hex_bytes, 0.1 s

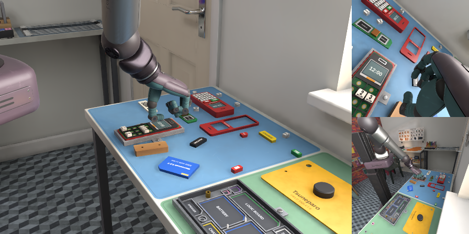R -17 392 841, 0 100 -1, 88 1 47, 15, tips 17 26 107, 17 69 107, 6 43 74, -10 40 66, -22 39 59. Base. Camera 450, 0 41 91, 100 0 0

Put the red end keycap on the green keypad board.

6B88797FD8047F67EDD7D800800800800800800800800800800800800800800800800800800
